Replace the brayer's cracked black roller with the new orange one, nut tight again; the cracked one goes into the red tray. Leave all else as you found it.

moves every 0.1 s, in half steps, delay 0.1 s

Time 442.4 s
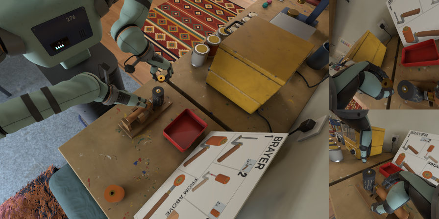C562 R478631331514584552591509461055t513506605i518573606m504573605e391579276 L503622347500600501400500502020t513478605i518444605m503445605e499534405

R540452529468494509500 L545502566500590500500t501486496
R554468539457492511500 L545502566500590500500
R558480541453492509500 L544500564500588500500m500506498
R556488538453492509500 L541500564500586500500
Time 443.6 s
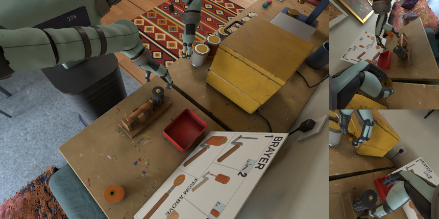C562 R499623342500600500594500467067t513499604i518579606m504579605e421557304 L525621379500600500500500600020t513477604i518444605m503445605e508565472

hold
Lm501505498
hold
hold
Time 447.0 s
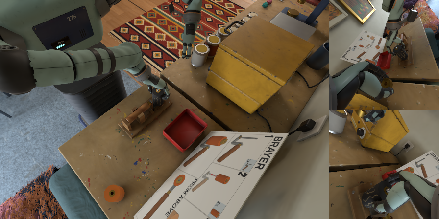C562 R498641342500600500594500467042t513512604i518567605m504566605e425567303 L525621379500600500500500600021t513478605i518444605m504445605e508565472

R496434501
R496422501m500493499
R496418501 Lt501490497
R501420497
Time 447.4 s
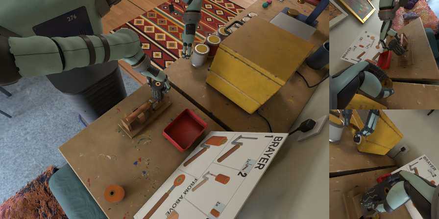C562 R498627342500600500594500467041t513512604i518566605m503565605e422559304 L525621379500600500500500600021t513478605i518444605m504445605e508565472

R516438480
R532460458
R547492441
R558520429
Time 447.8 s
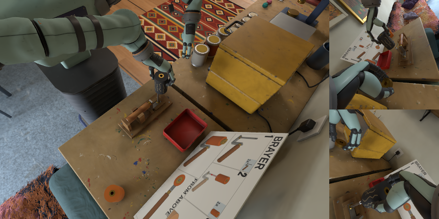C562 R502614337500600500594500467041t513512604i517566605m503565605e419553304 L525621379500600500500500600021t513478604i518444605m504445605e508565471

R562534424
R561538425499502498500
R551544436499506498500 L496500501
R542548447499510498500 L496500501500502500500
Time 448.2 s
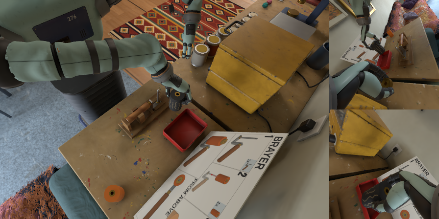C562 R517619321499600501594501467041t513512604i517566605m503565605e425564304 L525621379500600500500500600021t513478604i518444605m504445605e508565472

R531546460498512497500
R520540472498512497500 L496500501500500500500
R512530482499508498500t500518497i500490499 L496500501
R507520488499506498500
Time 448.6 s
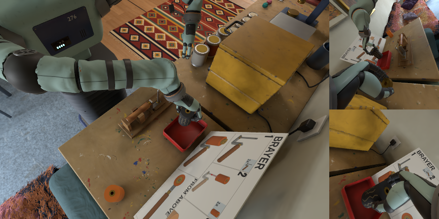C562 R525629312499600500591501459041t513512604i517566605m503565605e430573308 L525621379500600500501500600021t513478604i518444605m504445605e508565471

R503512493
R499508496499502498500
hold
hold
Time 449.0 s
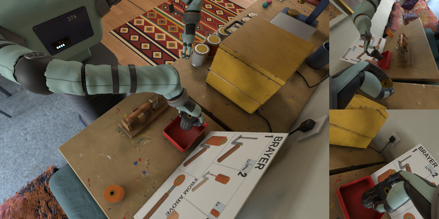C562 R526632310500600500590500457041t512512604i518566605m503565605e432576310 L525621379500600500501500600021t513478604i518444605m504445605e508565471

hold
hold
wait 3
R496524501
R496550501
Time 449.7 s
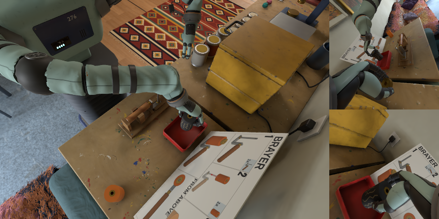C562 R526633310500600500590500456041t512512604i518566605m503566605e432577310 L525621379500600500501500600021t513478604i518444605m504445605e508565471

R497554502
R496544501
R496534501
R496526501t501513498i500492499m501495499
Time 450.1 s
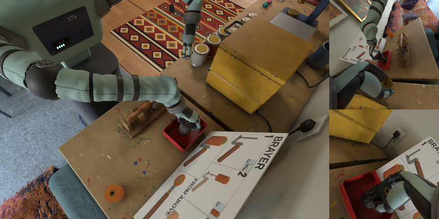C562 R526644310500600500590500456041t512512604i518566605m503566605e433583310 L525621379500600500501500600021t513478604i518444605m504445605e508565471

Rt500504500i500497500m500498500
R496502501t500499500i500501500m500501500
Rt500499500i500501500m500501500
Rt500499500i500502500m500502500
Rt500498500i500502500m500502500
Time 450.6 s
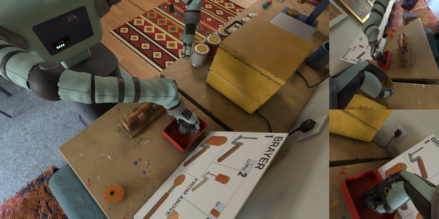C562 R526646310500600500590500456045t512510604i518568606m503567606e433585310 L525621379500600500501500600021t513478604i518444605m504445605e508565471

Rt500495500i500505500m500506500
Rt500490500i500510500m500511500
hold
hold
hold
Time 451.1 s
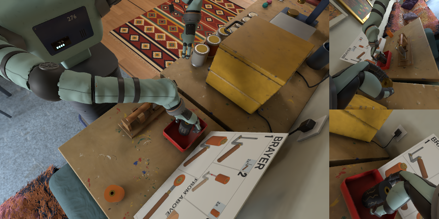C562 R526646310500600500590500456063t512502605i518577606m503577606e433585310 L525621379500600500501500600021t513478604i518444605m504445605e508565471

hold
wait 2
R496474501
R496446501
R492428498
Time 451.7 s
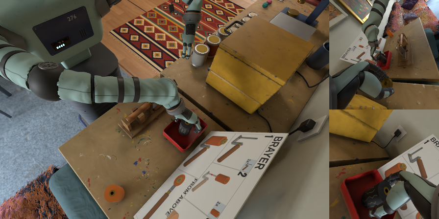C562 R526644310500600500590500456067t512500604i518579606m503579606e433583310 L525621379500600500501500600021t513478604i518444605m504445605e508565471

R485424491500502500500e487460487
R460442469500506500500
R435464444500510500500
R420484428501512502500
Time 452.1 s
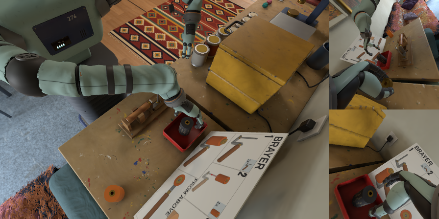C562 R523629307500600499589499455067t512500604i518579606m503579606e428573305 L525621379500600500501500600021t513478604i518444605m504445605e508565471

R414496423501512502500
R412500424501512502500
R410500425501512502500
R410498425501514502500
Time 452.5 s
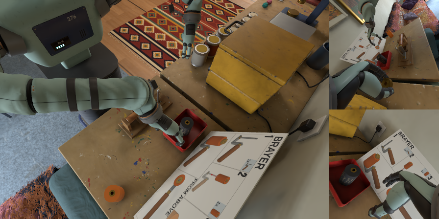C562 R505626290501600500585499447067t512500604i518579606m503579606e413567290 L525621379500600500501500600021t513478604i518444605m504445605e508565471

R411500422501514502500
R411502422501512502500
R412500424499512503500
R412500424499512503500
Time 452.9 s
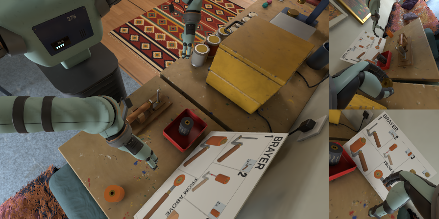C562 R486626274501600500579500439067t512500604i518579606m503579606e395564281 L525621379500600500501500600021t513478604i518444605m504445605e508565472

R417502428500512500500
R431502442500510500500
R448504457501508502500
R469512475 Lt499490498i499504499
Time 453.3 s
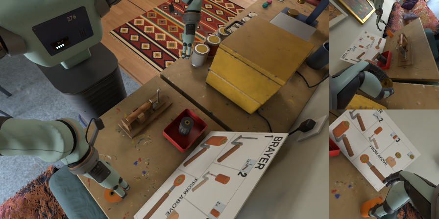C562 R469625258501600500574499432067t512500604i518579606m503579606e379563276 L525621379500600500501500600020t513478604i518444605m504445605e508565472

R486518490
R496518498
R498512501
hold
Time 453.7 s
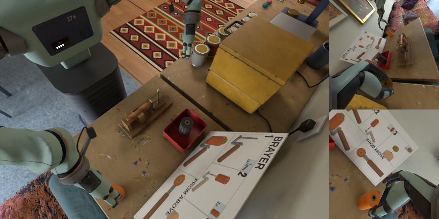C562 R465628255500600501572500431067t512500604i518579606m503579606e376565275 L525621379500600500501500600021t513478604i518444605m504445605e508565471

R497502502
hold
R498502501 Lt500489497i500505499m500506497
hold
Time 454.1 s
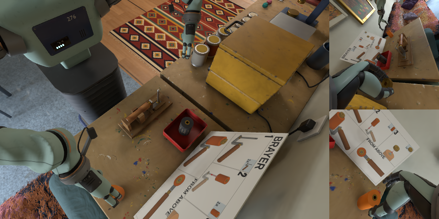C562 R465629255500600500572500431067t512500604i518579606m503579606e376565275 L525621379500600500501500600021t513478604i518444605m504445605e508565471

hold
R498502501 Lt501488497i500506499
hold
R498502501
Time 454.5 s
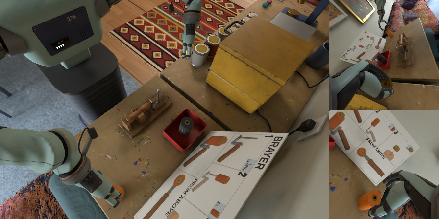C562 R466629255500600500572500431067t512500604i518579606m503579606e377565275 L525621379500600500501500600020t513478604i518444605m503445605e508565471

hold
hold
R497524488
R495546477
R495556482
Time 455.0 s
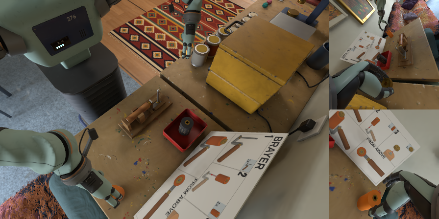C562 R466630254500600500572500431067t512500604i518579606m503579606e377566275 L525621379500600500501500600020t513478604i518444605m503445605e508565471

R497558492
R497556499
R497548502
R497528502
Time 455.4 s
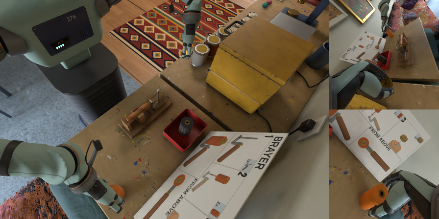C562 R466643251500600501572501431067t512500604i518579606m503579606e379573274 L525621379500600500501500600020t513478604i518444605m503445605e508565471

hold
hold
R498500501t500503500i500498500m500498500
Rt500505500i500496500m500495500
Rt500505500
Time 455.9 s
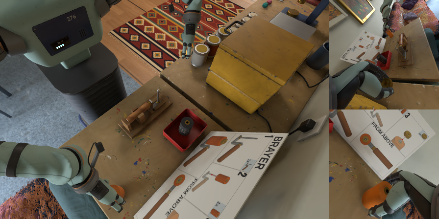C562 R465647251500600500572500431064t512501604i518578606m503578606e379575273 L525621379500600500501500600020t513478604i518444605m503445605e508565472

Rt500505500i500496500m500495500
Rt500505500i500496500m500495500
Rt500505500i500496500m500495500
Rt500504500i500496500m500495500
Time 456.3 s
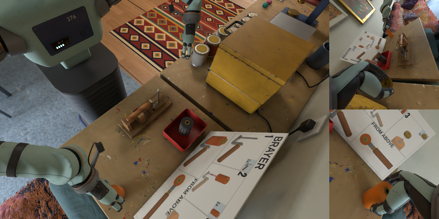C562 R465647251500600500572500431052t513507604i518573606m503571606e380575273 L525621379500600500501500600020t513478604i518444605m503445605e508565471

Rt500504500i500496500m500495500
Rt500504500i500495500m500494500
Rt500499500i500495500m500494500
Rt500499500i500495500m500499500
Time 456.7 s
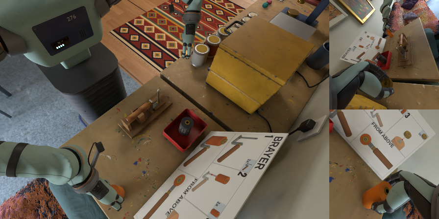C562 R465647251500600500572500431045t513510604i518568606m503567606e380575273 L525621379500600500501500600020t513478604i518444605m503445605e508565472

Rt500504500i500498500m500498499
Rt501512499i500496499m501497499
Rt501518498i499492499m501495499
R498498501t501518497i499490498m500494498
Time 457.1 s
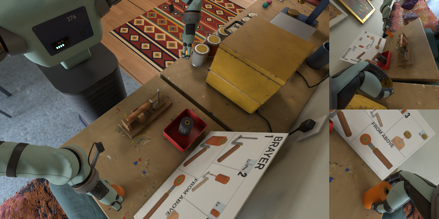C562 R466647251500600500572500431043t513510605i518566606m503565606e380575273 L525621379500600500501500600020t513478604i518444605m503445605e508565472

R498478501t501518497i499489498m500492498
R498452501t501517497
R497428502
R496412501
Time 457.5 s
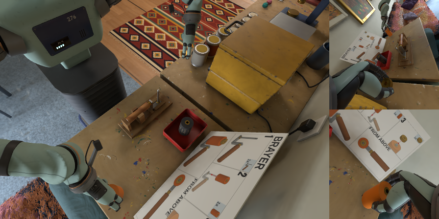C562 R466642251500600500572500431041t513512604i518566605m503565605e379572274 L525621379500600500501500600020t513478604i518444605m503445605e508565472

R498408501
R502410506
R509422528500498500500
R516440550500494500500
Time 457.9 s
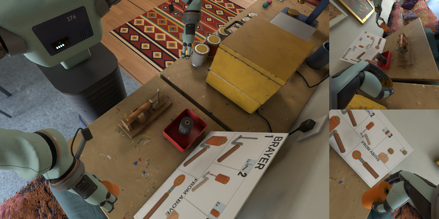C562 R466620252500600500572500431041t513511604i518566605m503565605e376563276 L525621379500600500501500600020t513478604i518444605m503445605e508565472

R523466571500490500500
R528490584500488500500
R531500587500488500500 Lt500488497i499506498m500505499
R530500586500488500500
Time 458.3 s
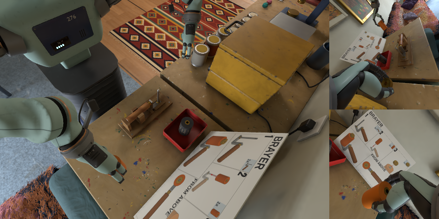C562 R471614266500600500577500436041t513511604i518566605m503565605e379558278 L525621379500600500501500600020t513478604i518444605m503445605e508565471

R528500587500488500500
R528500587500488500500 Lt500490498i499505499
R528500587500488500500
R529500589500488500500
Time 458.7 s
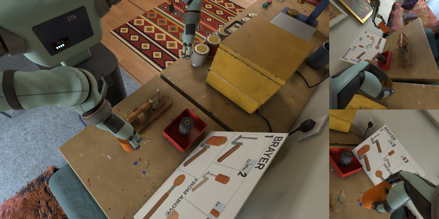C562 R478614285500600500582500443041t513511604i518566605m503565605e387555281 L525621379500600500501500600020t513478604i518444605m503445605e508565471

R531500587502488499500
R530500586502488499500
R528500587502488499500
R528500587500488500500
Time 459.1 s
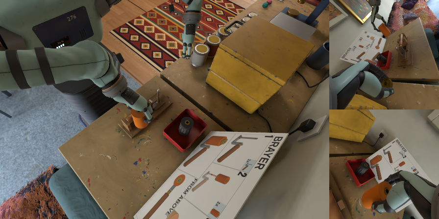C562 R486614307500600500588500452041t513511604i518566605m503565605e397553287 L525621379500600500501500600021t513478605i517444605m503445605e508565471

R527500585500488500500
R528500587502488499500
R528500587502488499500
R526500581500488500500
